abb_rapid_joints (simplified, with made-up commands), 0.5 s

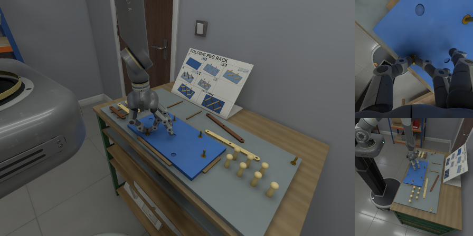R joints -17 47 0 126 -45 8 106, 454 96 63, 5 -7 -100, 66 -75 9, 3, tips 0 -16 175, 30 94 176, 0 11 178, -30 95 176. Torso joints 925. Base. Camera 67 -306 493, 69 46 -56, 59 -80 6
MoveAbsJ [-16.6,47.2,0.3,125.9,-45.1,8.4,105.9], v10, fine, tool0;
g_MoveTo 2.8;
Set_thumb [0.0,-15.5,175.0];
Set_index [30.3,94.4,176.1];
Set_middle [0.0,10.6,177.5];
Set_ring [-30.3,94.9,176.3];
Set_torso [924.7];
Set_base [0.0,0.0,0.0];

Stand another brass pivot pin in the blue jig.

MoveAbsJ [-17.0,47.5,-0.1,125.9,-45.0,7.9,106.2], v10, fine, tool0;
g_MoveTo 11.5;
Set_thumb [0.0,-20.1,175.2];
Set_index [30.3,94.3,176.4];
Set_middle [0.0,15.8,178.0];
Set_ring [-30.3,95.7,175.8];
